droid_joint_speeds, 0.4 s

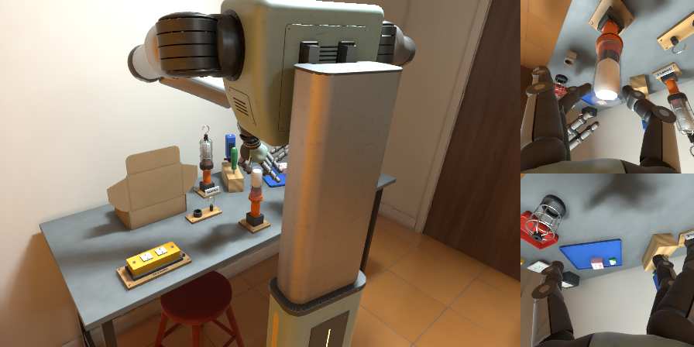R joints 82 66 -119 121 -45 -43 56, 462 -337 977, 41 -10 -91, 23 97 -1, 126, tips 0 -74 145, 23 102 130, 0 73 147, -23 103 129. L joints 79 5 -115 110 -51 -41 51, 392 -109 983, 31 -32 -89, 69 72 -2, 40, tips 0 29 145, 23 -84 143, 0 -29 146, -23 -84 143. Torso joints 929. Camera -589 459 1518, 77 -46 -43, -49 -87 5

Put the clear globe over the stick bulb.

[0.12, 0.17, -0.09, -0.30, -0.03, 0.58, -1.58, 0.20, 0.000, 0.031, -0.001, 0.000, 0.000, 0.000, 0.000, -0.037, -0.002, 0.000, 0.000, 0.000, 0.00, 0.00, 0.00, 0.00, 0.00, 0.00, 0.00, 0.66, 0.000, 0.024, 0.005, 0.000, 0.008, 0.007, 0.000, -0.031, 0.007, 0.000, 0.008, 0.007, 0.000]
